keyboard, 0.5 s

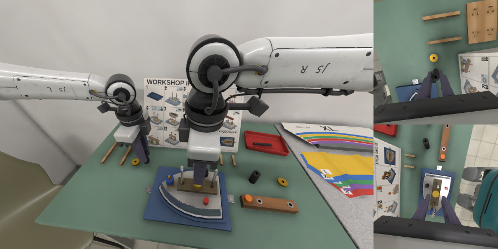R 31 300 176, 0 100 0, -11 0 -99, 38. L -157 383 288, 0 100 0, 11 0 99, 23. Base. Camera 444, 0 63 78, 100 0 0

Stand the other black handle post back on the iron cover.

R> d68 r39 w16 x3 L> d19 r103 s15 x23
